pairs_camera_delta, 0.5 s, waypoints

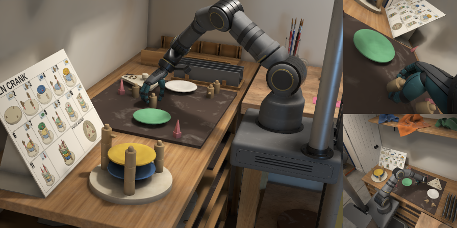R -65 -53 1901, -6 92 39, -88 14 -46, 38, tips 12 14 104, 17 65 105, 4 65 105. Base. Camera 1589, 6 -92 -39

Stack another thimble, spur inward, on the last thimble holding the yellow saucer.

position x=+0 y=+0 z=+0 rotation rx=+0.1 ry=+0.0 rz=+0.1 grip=-26 thumb thumb_x=+0 thumb_y=+14 thumb_z=+0 index index_x=+0 index_y=-14 index_z=+0 middle middle_x=+0 middle_y=-13 middle_z=+0 | base forward=+0 left=+0 turn_left=+0.0
